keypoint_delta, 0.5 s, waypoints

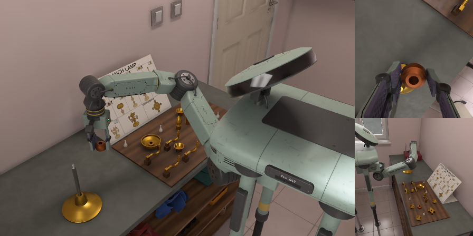R -272 869 1008, 0 100 0, 99 -1 -17, 42. Base. Camera 1903, 1 59 81, 100 -2 0

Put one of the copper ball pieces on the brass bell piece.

R436453395503499501494500500 B500500500
